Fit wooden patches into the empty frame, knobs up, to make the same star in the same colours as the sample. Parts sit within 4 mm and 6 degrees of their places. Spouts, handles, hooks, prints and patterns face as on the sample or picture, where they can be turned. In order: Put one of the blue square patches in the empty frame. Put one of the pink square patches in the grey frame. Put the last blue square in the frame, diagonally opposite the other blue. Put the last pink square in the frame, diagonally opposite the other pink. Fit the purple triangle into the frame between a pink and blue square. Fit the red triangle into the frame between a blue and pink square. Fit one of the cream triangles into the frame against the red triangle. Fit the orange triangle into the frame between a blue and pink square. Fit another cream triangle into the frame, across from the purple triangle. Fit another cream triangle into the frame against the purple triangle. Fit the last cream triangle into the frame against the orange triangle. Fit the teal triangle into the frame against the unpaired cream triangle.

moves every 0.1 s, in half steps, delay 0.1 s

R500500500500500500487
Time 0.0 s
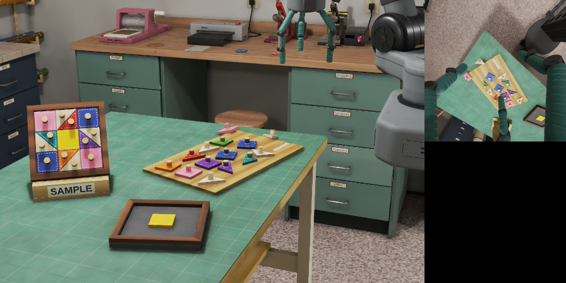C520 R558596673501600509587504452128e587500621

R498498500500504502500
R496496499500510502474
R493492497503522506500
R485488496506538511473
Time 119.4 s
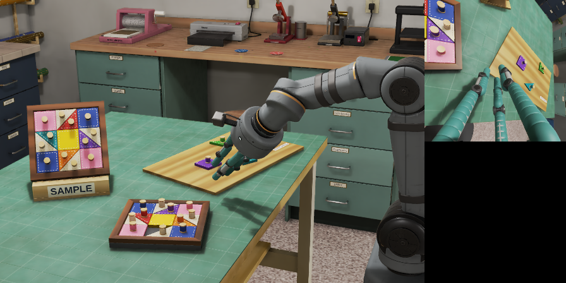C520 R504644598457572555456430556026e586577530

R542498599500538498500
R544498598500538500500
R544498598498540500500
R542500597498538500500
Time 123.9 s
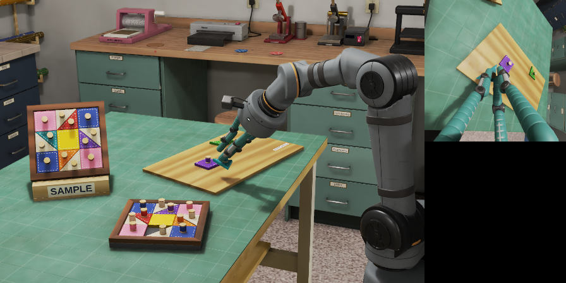C520 R502642611445573540440432542016e581578539

R458498428500448500500
R458500428500448500500
R458498426500448500500
R460498425498448500500
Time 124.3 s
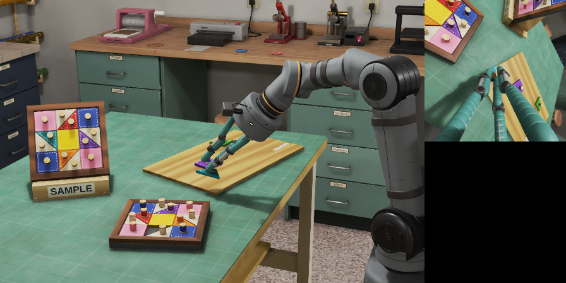C520 R494642597435573519430432520016e581578539

R460500427498448500500
R460500427500446502500
R460498425500448502500
R460498427500448500500
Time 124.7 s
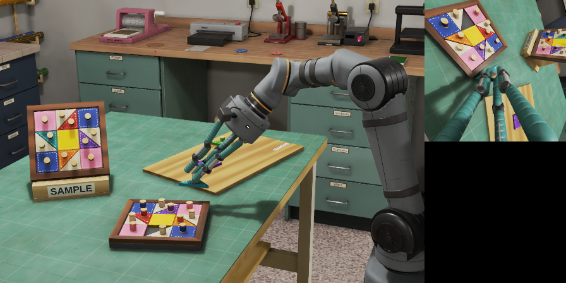C520 R485641579432573489428432488016e575580545

R460500427498448500500e453524534
R460502427498448500500
R462500425500448500500
R460500427500450500500
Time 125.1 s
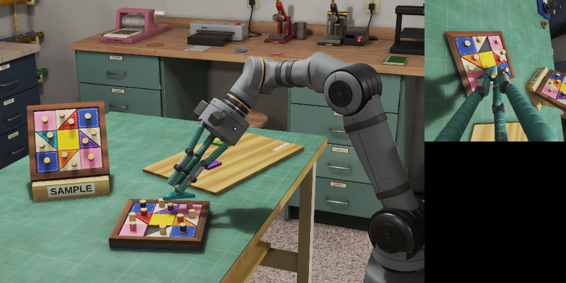C520 R476641562443573464438432461016e563585551

R460502429498450500500
R465504435498454502500
R471506446498462502500
R480506461498474500500
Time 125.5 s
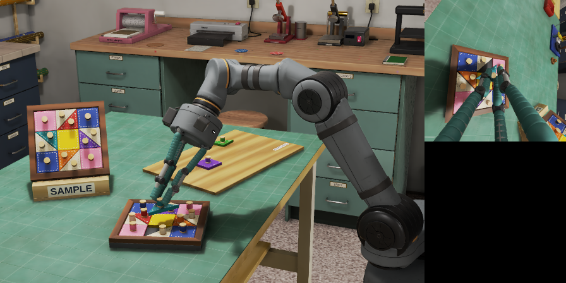C520 R469642548458573446455432442016e549591556

R486508476498484500500
R494508489500492502500
R499506496
R500504500500500500500
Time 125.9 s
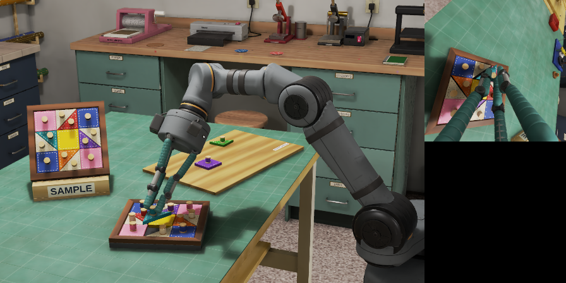C520 R467643545462573443460432439016e545592557

hold
hold
hold
hold
R500506500
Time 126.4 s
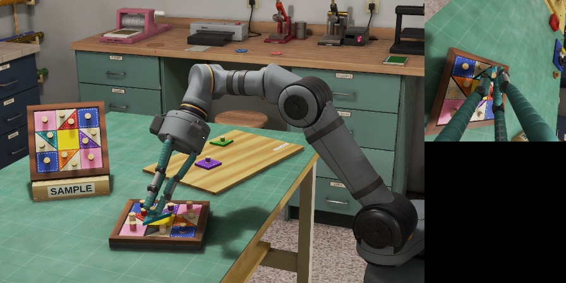C520 R467643545463573443460432439016e545592557

R502514500
R502518500
R500520500500502500500
R500520500
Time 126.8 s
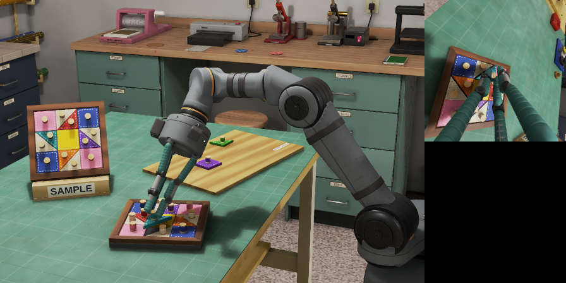C520 R467646545462573443460432439016e545593557

R500518500
R500514500
R498512500
R498508500
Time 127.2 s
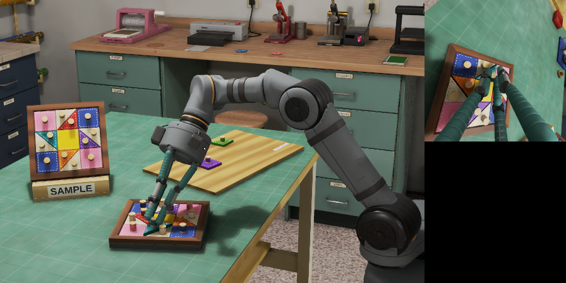C520 R467650545462573443459432440016e545594557

hold
R500502500
hold
hold
R500500502500500500510
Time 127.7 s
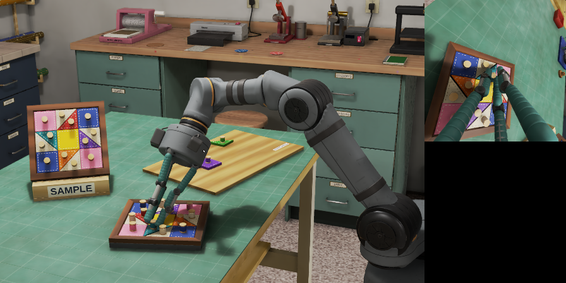C520 R466651545462573443459432440016e545594557

R500500502500500500506
R500500500
hold
hold
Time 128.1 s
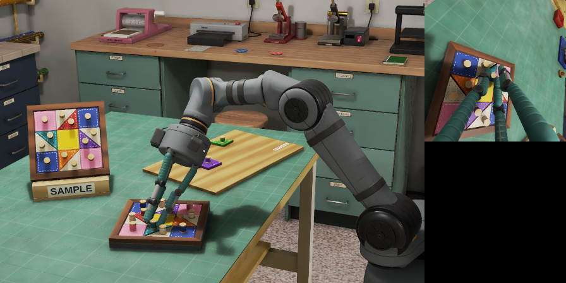C520 R466651545462573443459432440022e545594557

hold
R500496500
R500488500
R500476502
R503468504500502500518
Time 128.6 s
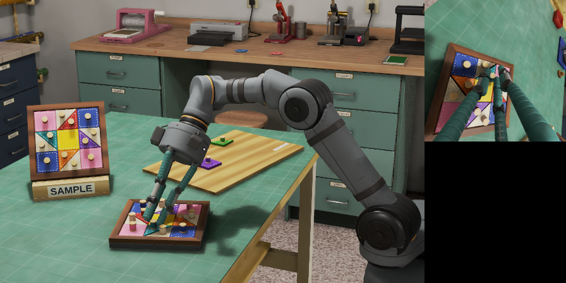C520 R467648545462573443459432439022e545593557

R511464508500508500500
R521462515500516500536
R530460524500524500500
R538460532500530500540
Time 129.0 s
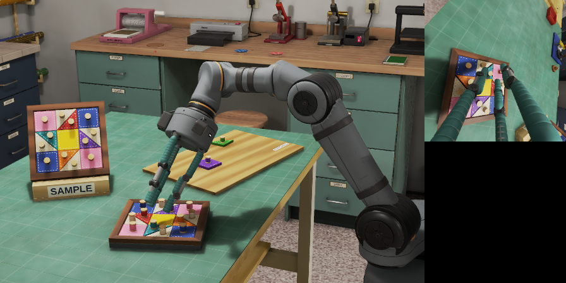C520 R471640549456573448452432445045e552588554

R544460535500534498500
R546460537502534498540
R545460537502534498532
R542462536502532498540
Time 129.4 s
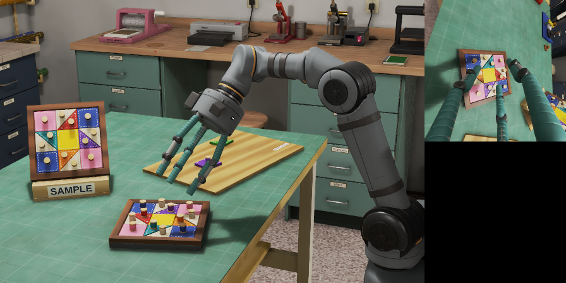C520 R480631557444573462439432459081e567582548

R535468531502528498532
R528476524502522498539
R519484515500514498500
R510492511500508498500
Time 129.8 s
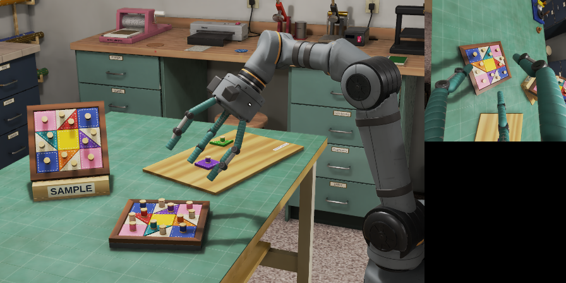C520 R487625562439574472432433470116e574579543

hold
R500500500
R500500498500500500500
hold
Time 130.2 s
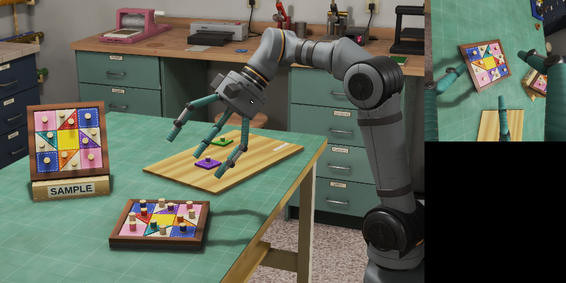C520 R487625563439574473432433471128e574579543

hold
hold
hold
hold
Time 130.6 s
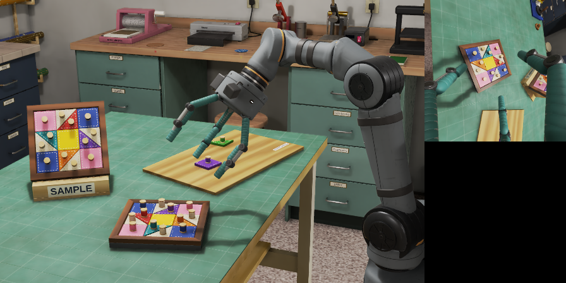C520 R487625562439574473432433471128e575579542

hold
hold
hold
hold
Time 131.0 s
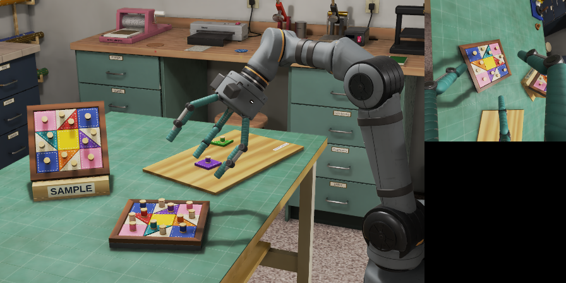C520 R487625562439574473432433471128e575579542

done
